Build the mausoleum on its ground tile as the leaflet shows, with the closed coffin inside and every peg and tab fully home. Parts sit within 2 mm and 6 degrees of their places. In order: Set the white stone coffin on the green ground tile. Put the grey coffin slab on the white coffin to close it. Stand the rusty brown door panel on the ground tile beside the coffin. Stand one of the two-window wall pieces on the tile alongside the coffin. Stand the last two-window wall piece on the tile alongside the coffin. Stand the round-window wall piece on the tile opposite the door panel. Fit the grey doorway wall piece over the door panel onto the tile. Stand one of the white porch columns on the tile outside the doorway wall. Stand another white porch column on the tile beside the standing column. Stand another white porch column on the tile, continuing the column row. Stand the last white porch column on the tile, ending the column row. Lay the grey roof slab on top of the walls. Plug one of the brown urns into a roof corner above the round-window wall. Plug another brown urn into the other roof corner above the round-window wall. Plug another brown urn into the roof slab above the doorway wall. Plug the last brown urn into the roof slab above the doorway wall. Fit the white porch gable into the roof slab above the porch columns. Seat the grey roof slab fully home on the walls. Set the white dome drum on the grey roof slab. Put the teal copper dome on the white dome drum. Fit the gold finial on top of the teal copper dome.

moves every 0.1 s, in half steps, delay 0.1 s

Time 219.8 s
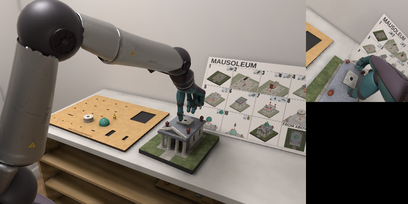C524 R531592437500600500555500583060t516510624i523584625m506585626r490540566l479539560e461513351

hold
R497512499
R497524499
R497532499
R499532498
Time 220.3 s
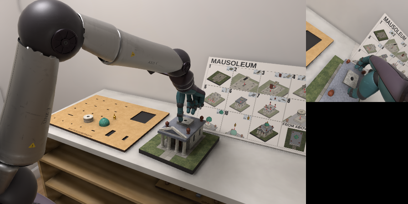C524 R530594437500600500555500583060t516510624i523584625m506585626r490540566l479539560e461514351

R499524498
hold
hold
hold
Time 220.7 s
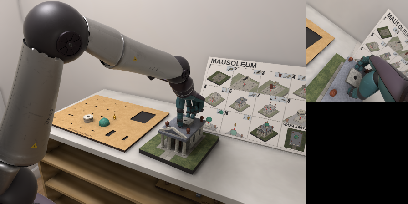C524 R531598437500600500555500583060t516510624i523584625m506585626r490540566l479539560e463514351

hold
Rt499505500i500495500m500495500
hold
Rt500505500i500495500m500495500
Rt500504500i500495500m500495500
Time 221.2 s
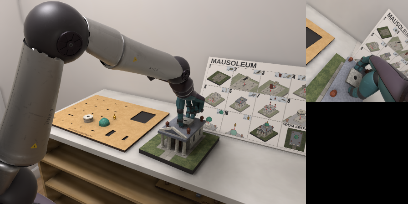C524 R531598437500600500555500583051t515514624i523580626m506581626r490540566l479539560e463514351

Rt500504500i500495500m500495500
Rt500504500i500495500m500495500
Rt500499500i500498500m500495500
Ri500499500m500495500
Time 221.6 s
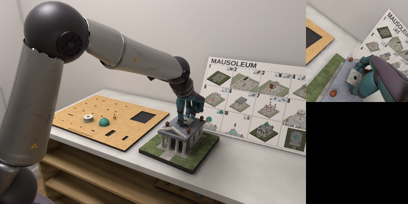C524 R531598437500600500555500583044t515516625i524575626m506576626r490540566l479539560e463514351

Rt500505499i500498499m500498499
Rt501514498i500494499m500497499r500500498l500500498
Rt501520497i499492499m500494498r500500497l501500497
R497498499i499491499m500493498r500500497
